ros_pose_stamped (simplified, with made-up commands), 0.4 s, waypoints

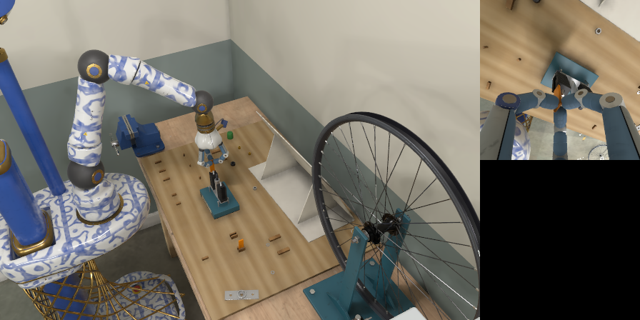R 464 -53 170, 3 -4 -100, -1 -100 4, 6, tips 0 -11 132, 9 6 132, -10 6 132. Base. Camera 127 -1099 1140, 29 69 -66, 90 -42 -4
pose: {position: {x: 0.4638, y: -0.0529, z: 0.1704}, orientation: {x: 1.000, y: -0.007, z: 0.017, w: 0.020}}
gripper: {position: 0.0059}
thumb: {thumb_x: 0.0000, thumb_y: -0.0107, thumb_z: 0.1322}
index: {index_x: 0.0093, index_y: 0.0056, index_z: 0.1321}
middle: {middle_x: -0.0096, middle_y: 0.0058, middle_z: 0.1315}
base: {forward: 0.0000, left: 0.0000, turn_left: 0.000}

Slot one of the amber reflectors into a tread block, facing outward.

pose: {position: {x: 0.4636, y: -0.0526, z: 0.1644}, orientation: {x: 1.000, y: -0.007, z: 0.017, w: 0.020}}
gripper: {position: 0.0021}
thumb: {thumb_x: 0.0000, thumb_y: -0.0083, thumb_z: 0.1308}
index: {index_x: 0.0073, index_y: 0.0026, index_z: 0.1301}
middle: {middle_x: -0.0098, middle_y: 0.0046, middle_z: 0.1312}
base: {forward: 0.0000, left: 0.0001, turn_left: 0.000}
